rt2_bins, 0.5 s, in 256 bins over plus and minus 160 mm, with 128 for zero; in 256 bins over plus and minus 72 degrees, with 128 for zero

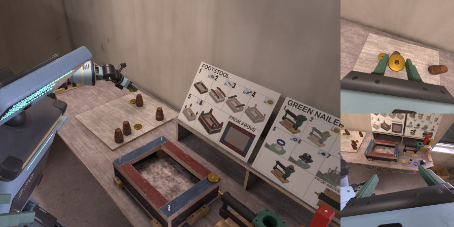R 293 -303 464, 58 59 -56, 80 -53 28, 110. L 290 804 157, 45 55 -71, 76 -65 -2, 46. Base. Camera 637 -640 923, -7 84 -54, 100 8 -1

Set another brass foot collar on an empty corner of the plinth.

0 128 128 128 128 128 128 0 171 42 128 128 128 104 168 128 128 128
